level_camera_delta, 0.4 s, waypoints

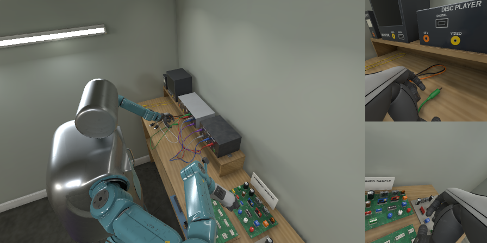R 133 720 380, 11 98 18, 85 0 -53, 11, tips 17 28 106, 18 66 108, 7 43 74. L -111 898 1100, 58 81 -12, -20 0 -98, 42, tips 15 -8 117, 15 -86 118, 6 -44 75. Base. Camera 1743, -2 62 78, 100 4 0

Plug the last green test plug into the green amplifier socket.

R500500500500500500501t499500499i500501500m500500500 L507503505500490500484t501488490i501512490m501500500 B500500500
